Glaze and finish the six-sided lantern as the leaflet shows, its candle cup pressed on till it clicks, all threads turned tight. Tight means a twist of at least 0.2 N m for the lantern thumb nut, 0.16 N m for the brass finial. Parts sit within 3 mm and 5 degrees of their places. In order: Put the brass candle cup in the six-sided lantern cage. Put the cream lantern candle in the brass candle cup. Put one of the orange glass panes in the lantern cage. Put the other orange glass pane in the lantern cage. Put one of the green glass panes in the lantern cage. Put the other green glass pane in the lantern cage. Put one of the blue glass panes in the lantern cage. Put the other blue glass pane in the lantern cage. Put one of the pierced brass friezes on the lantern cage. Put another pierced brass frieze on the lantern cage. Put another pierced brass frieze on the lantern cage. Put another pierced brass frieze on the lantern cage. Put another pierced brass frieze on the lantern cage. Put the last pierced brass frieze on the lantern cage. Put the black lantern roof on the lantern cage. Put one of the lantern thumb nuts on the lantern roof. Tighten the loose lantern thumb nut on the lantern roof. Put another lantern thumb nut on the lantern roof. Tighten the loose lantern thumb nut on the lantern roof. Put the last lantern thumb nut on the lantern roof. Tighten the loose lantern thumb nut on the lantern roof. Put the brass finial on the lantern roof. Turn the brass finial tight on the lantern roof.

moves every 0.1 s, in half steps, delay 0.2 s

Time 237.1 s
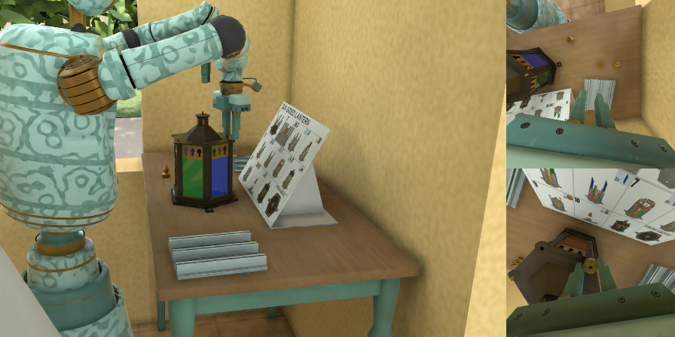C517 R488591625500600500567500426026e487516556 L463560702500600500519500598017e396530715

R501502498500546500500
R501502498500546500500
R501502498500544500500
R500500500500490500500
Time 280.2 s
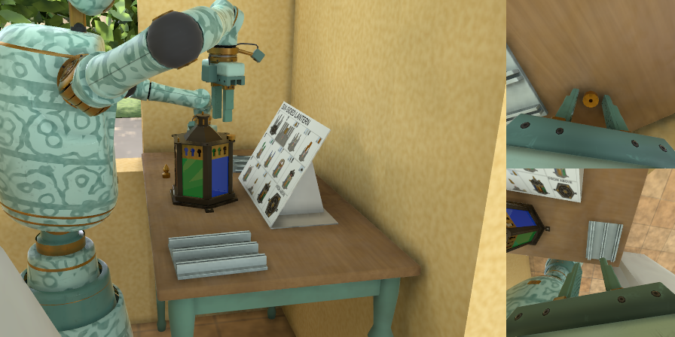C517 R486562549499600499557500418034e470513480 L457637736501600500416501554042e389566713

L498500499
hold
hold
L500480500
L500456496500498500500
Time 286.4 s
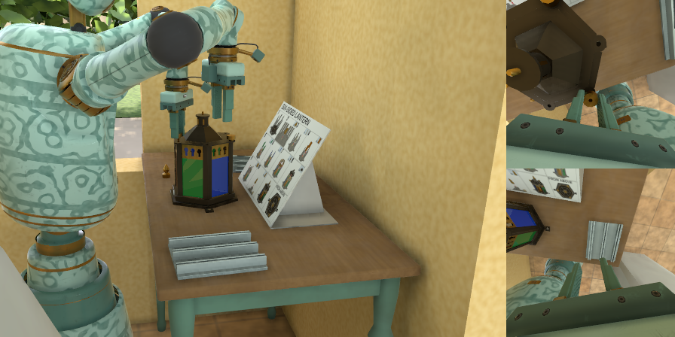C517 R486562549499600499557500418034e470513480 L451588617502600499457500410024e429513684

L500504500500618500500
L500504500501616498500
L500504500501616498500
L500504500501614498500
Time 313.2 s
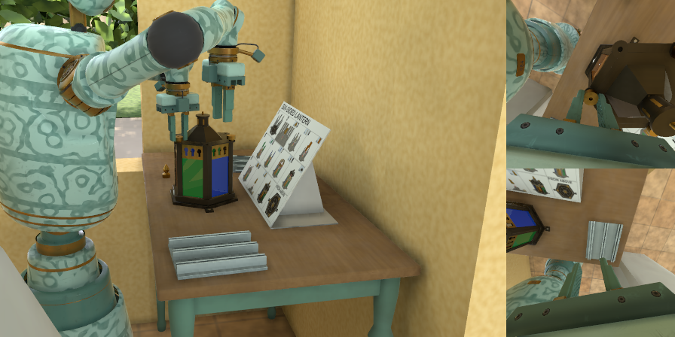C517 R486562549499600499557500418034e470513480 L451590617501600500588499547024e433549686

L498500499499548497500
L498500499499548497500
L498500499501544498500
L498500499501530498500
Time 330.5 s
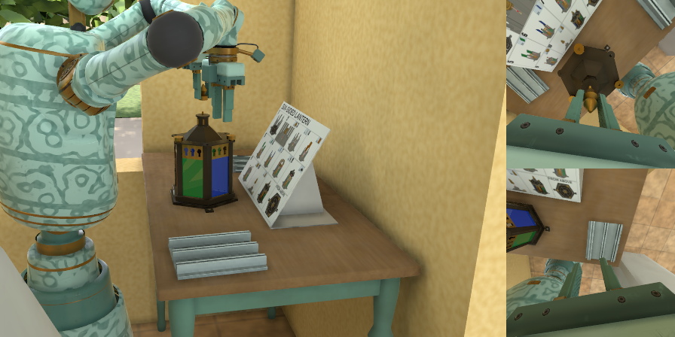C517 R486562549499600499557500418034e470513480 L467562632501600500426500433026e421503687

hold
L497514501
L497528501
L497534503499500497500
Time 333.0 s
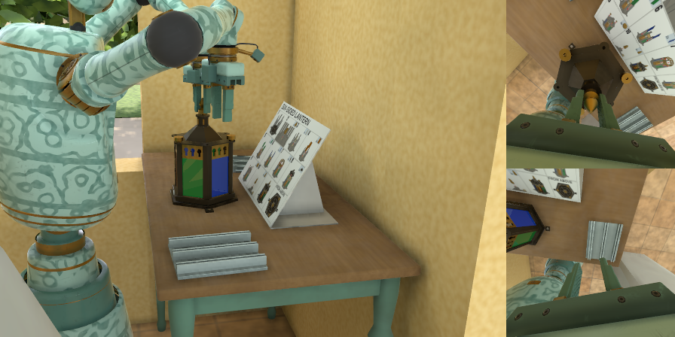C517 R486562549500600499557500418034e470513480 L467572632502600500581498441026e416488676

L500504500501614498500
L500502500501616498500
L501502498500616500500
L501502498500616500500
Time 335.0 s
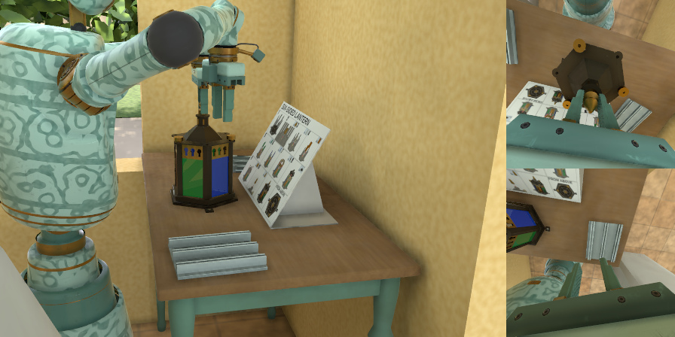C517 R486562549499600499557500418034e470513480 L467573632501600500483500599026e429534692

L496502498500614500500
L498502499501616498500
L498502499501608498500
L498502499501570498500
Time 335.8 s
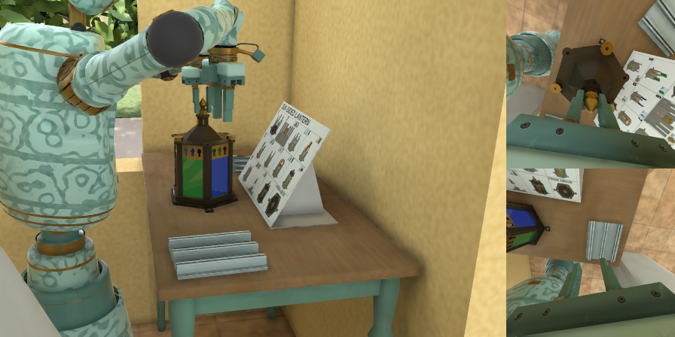C517 R486562549499600499557500418034e470513480 L467573632501600500592499540026e431547689

L499498502498404499507
L501498503498382499500
L501498503498378499500
L501498503498378499500
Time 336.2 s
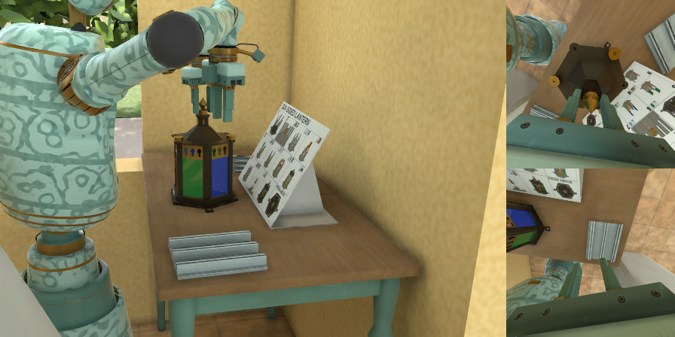C517 R486562549499600499557500418034e470513480 L467573632501600500574499568036e430540691

L499498502497378501500
L497498501497380501500
L498498499499378502500
L498498499499380502500e491458496
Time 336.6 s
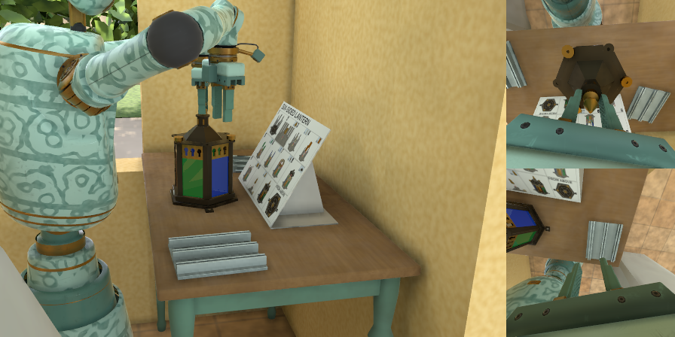C517 R486562549499600499557500418034e470513480 L467573632502600499493501600033e427529693

L500498500500380500500
L500500500500378500500
L498500499497378501500
L498498499497380501500
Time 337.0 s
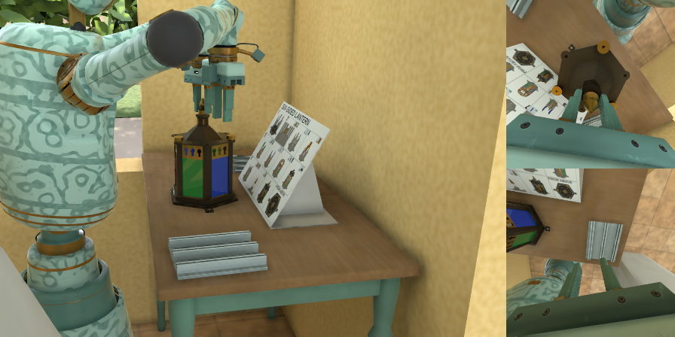C517 R486562549499600499557500418034e470513480 L467573632502600500418502558033e425519692

L497498501499378502500
L498498499499378502500
L498498499499378502500
L500498500500380500500
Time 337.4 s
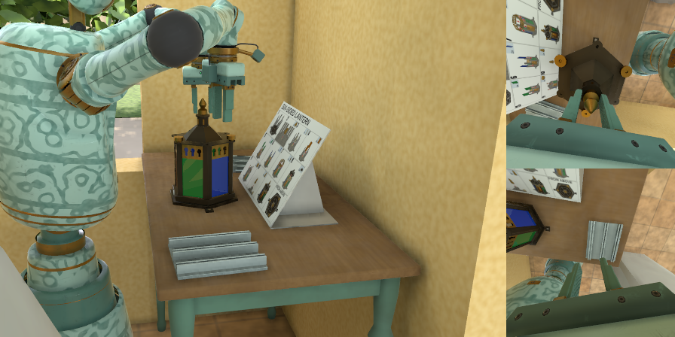C517 R486562549499600499557500418034e470513480 L467573632502600499404501472033e422509690

L500498500500380500500
L498498499499380502500
L497498501497378501500e488462473
L497498501498378499500e491478485
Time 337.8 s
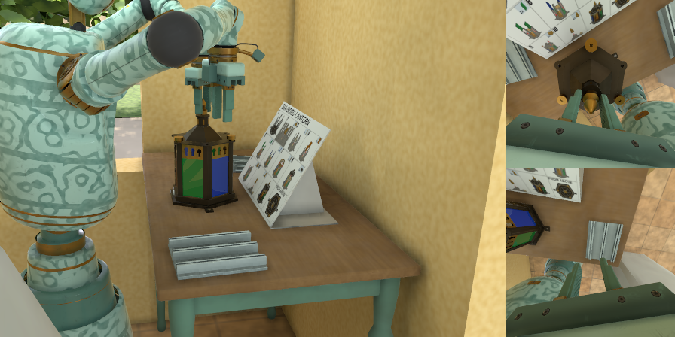C517 R486562549499600499557500418034e470513480 L467573632502600500461500408033e420499684

L497500501500378500500e497494497
L500500500499380502500e501504503
L500500500499388502500e501500498
L500498500500430500500
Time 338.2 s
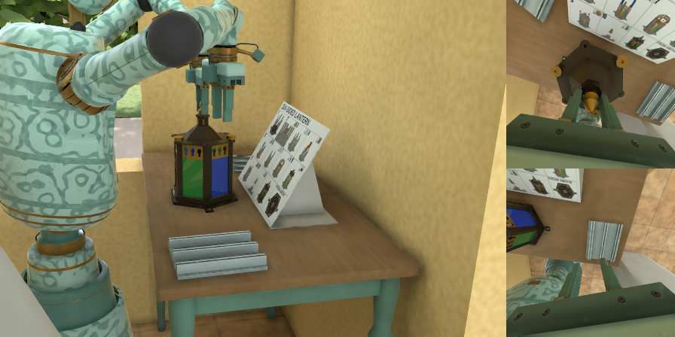C517 R486562549499600499557500418034e470513480 L467573633502600500548499412033e418493681

L498498499500472500500
hold
hold
L500500500501552498467
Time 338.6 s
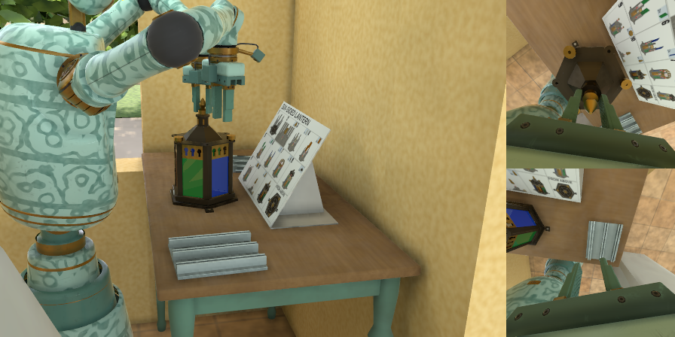C517 R486562549500600499557500418034e470513480 L467573633502600500587498450033e418492680

L500498500501602498500
L500500500501620498500
L500500500500620500500
L500500500500620500500
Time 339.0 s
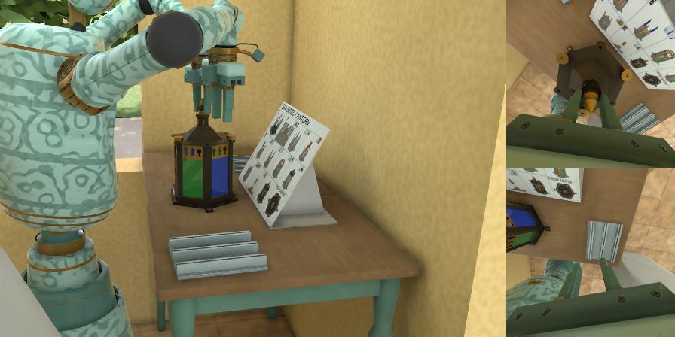C517 R486562549499600499557500418034e470513480 L467573632502600500563499422033e419497683

L500500500501622498500
L500500500501622498500
L500500500501622498500
L500500500501620498500
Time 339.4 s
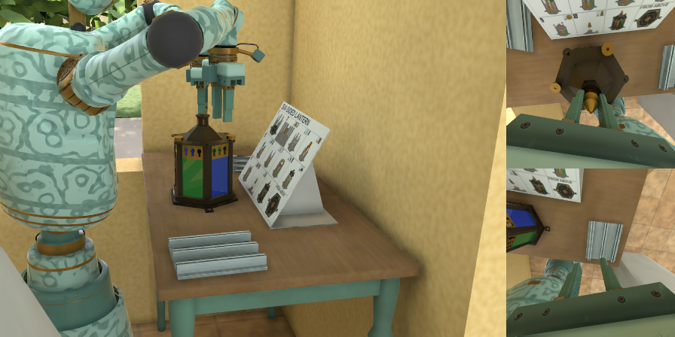C517 R486562549499600499557500418034e470513480 L467573632501600499479499402026e422508689

L500500500501620498500
L500500500502620496500
L500500500502622496500
L500500500502622496500
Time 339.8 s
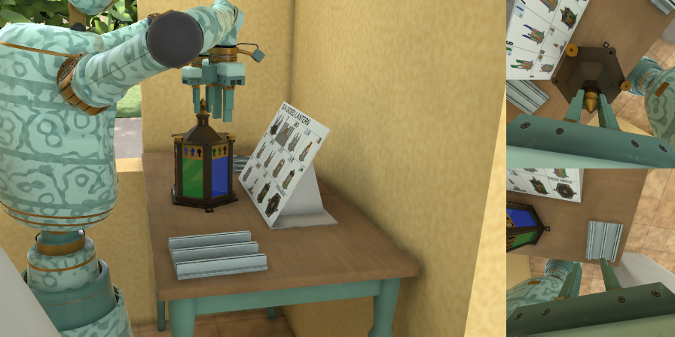C517 R486562549499600499557500418034e470513480 L467573632501600499411500455026e425518692

L502500501502622496500e513556501
L502500501502622496500
L502500501501622498500
L502500501499622497500
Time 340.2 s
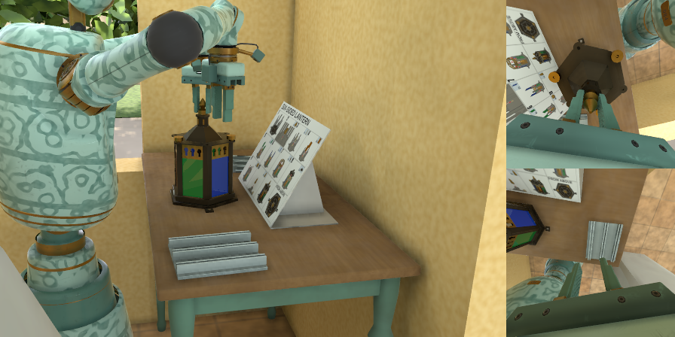C517 R486562549499600499557500418034e470513480 L467573632501600500409501541026e427529693

L502500501499622497500
L502500501502620496500
L502500501500622496500e504518495
L502500501501622498500e499500502
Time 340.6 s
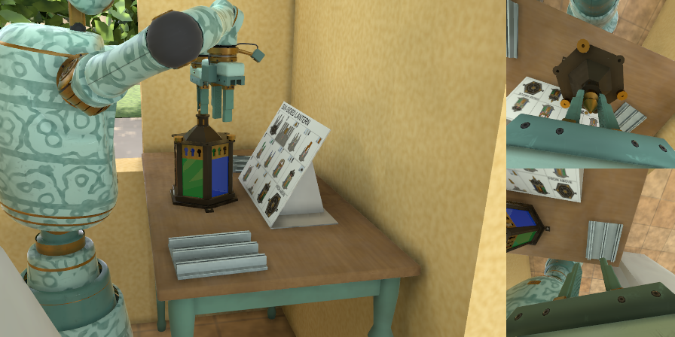C517 R486562549500600499557500418034e470513480 L467573632501600500475501597026e429538692

L502500501501620498500e500498500
L502500501501622498500e501500498
L502500501501614498500e501506498
L502500501501572498500
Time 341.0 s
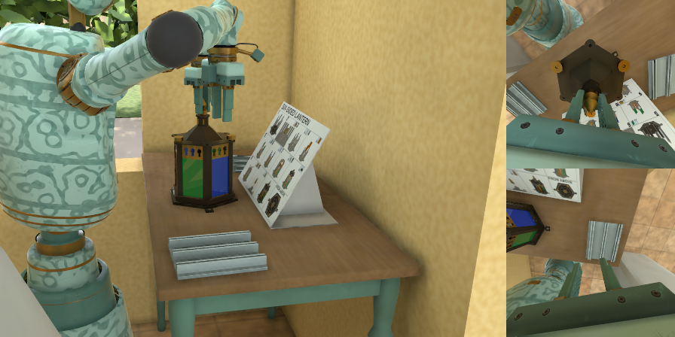C517 R486561549500600499557500418034e470513480 L467573632501600499560500580026e430541692

hold
hold
hold
L500500500500500500500
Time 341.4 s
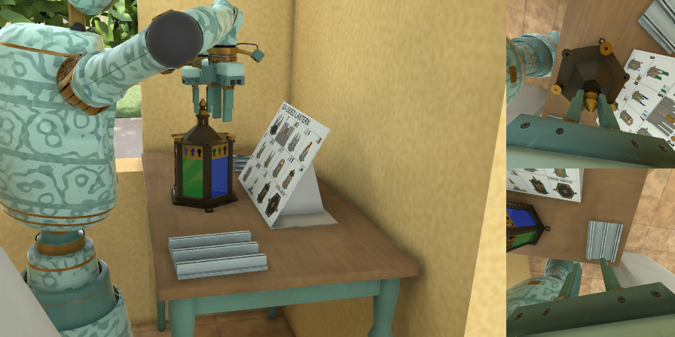C517 R486562549500600499557500418034e470513480 L467573632501600499593500537026e430542691

hold
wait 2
L500500500500500500500
hold
hold
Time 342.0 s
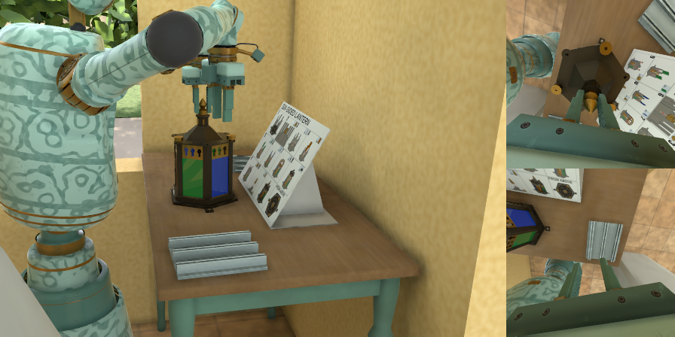C517 R486562549499600499557500418034e470513480 L467573632501600499593500536026e430542691

hold
L500500500501448498510
L501500498501398498507
L501498498500376500500
L498498499499376502500
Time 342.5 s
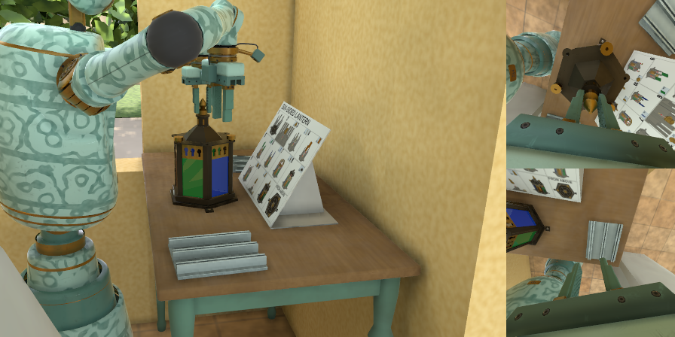C517 R486562549499600499557500418034e470513480 L467573632501600499588500548034e429541692

L498498499497378501500e489454504
L498498499498378499500
L498500499500378500500
L498498499499378502500
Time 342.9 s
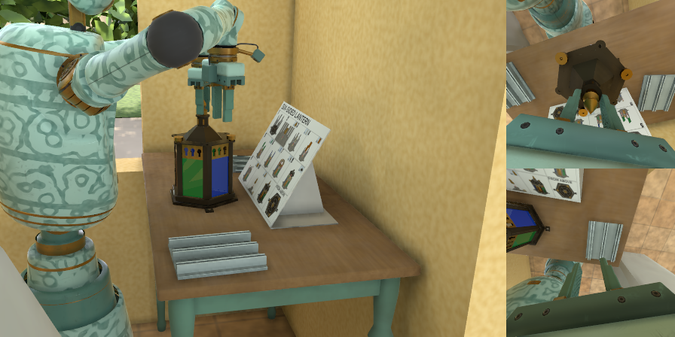C517 R486562549499600499557500418034e470513480 L467573632501600499517500599036e427530693

L498498499497378501500
L497498501497380501500
L499500502499378502500
L500498500499378502500
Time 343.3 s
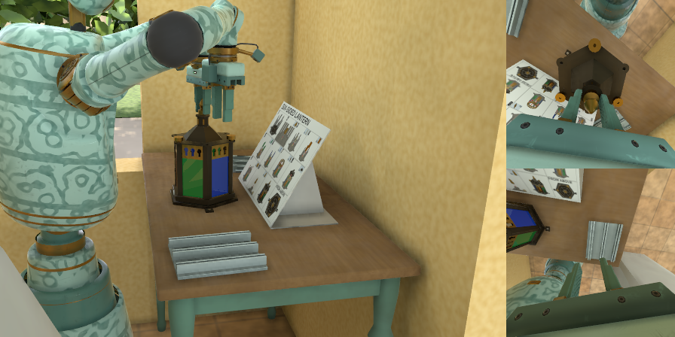C517 R486562549499600499557500418034e470513480 L467573632502600499433502574033e425519692

L499498497500380500500
L498498499499380502500
L497498501499380502500
L497500501499378502500
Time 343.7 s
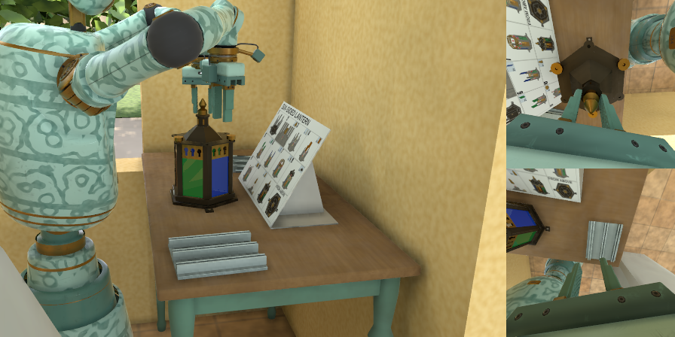C517 R486562549499600499557500418034e470513480 L467573632502600499400502494033e422508689

L498500499500378500500
L498498499500378500500
L498498499499378502500e489464475
L500498500497378501500e494484489
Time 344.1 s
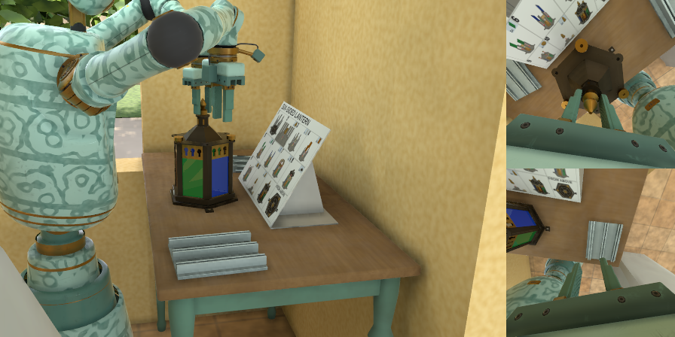C517 R486562549499600499557500418034e470513480 L467573632502600500442501419033e420498684

L500498500498378499500e499496497
L499500502500378500500e500504504
L497500501499376502500e500500500
L498500499499386502500e499496497
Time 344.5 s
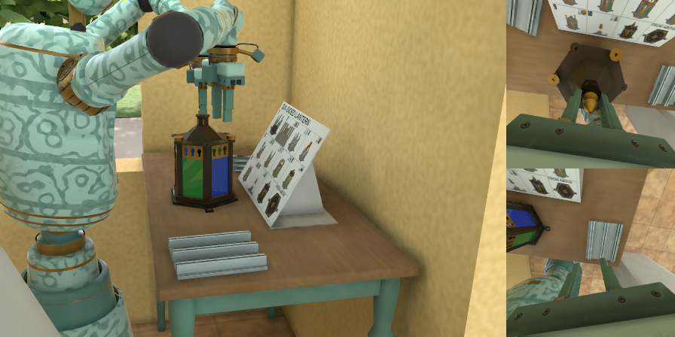C517 R486562549499600499557500418034e470513480 L467573632502600499527499404033e418493680

L500498500500428500500
L500498500500474500500
hold
hold
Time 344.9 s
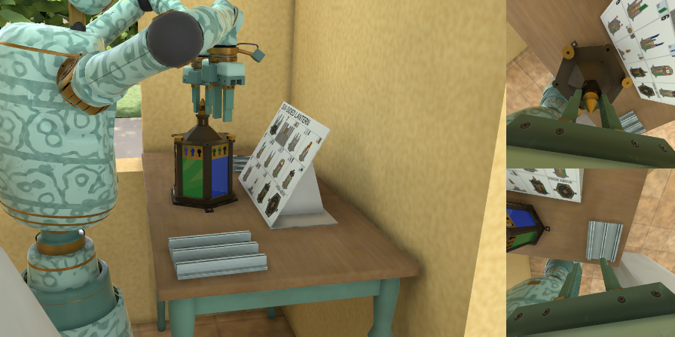C517 R486562549499600499557500418034e470513480 L467573632502600499586498448033e418493680

L498500499501550498467
L498500499501600498500
L500500500500622500500
L500500500500622500500
